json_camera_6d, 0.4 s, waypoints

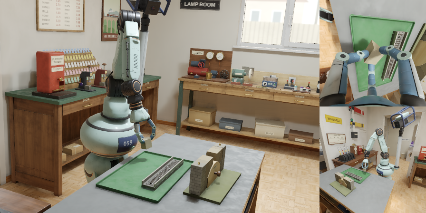R -69 154 1592, 25 96 13, 62 -6 -78, 33, tips 0 -19 143, 26 10 146, -25 10 146. Base. Camera 615, 6 -97 -22
{"arm": {"position": [-0.069, 0.154, 1.592], "rotation": [0.739, -0.278, 0.614, 0.624, -0.061, -0.779], "gripper": 0.033, "thumb": [0.000, -0.019, 0.143], "index": [0.026, 0.010, 0.146], "middle": [-0.025, 0.010, 0.146]}, "base": [0.000, 0.000, 0.000]}

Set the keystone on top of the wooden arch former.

{"arm": {"position": [-0.034, 0.139, 1.561], "rotation": [0.881, -0.443, 0.170, 0.193, 0.008, -0.981], "gripper": 0.018, "thumb": [0.000, -0.014, 0.142], "index": [0.007, 0.005, 0.138], "middle": [-0.006, 0.004, 0.138]}, "base": [0.000, 0.000, 0.000]}
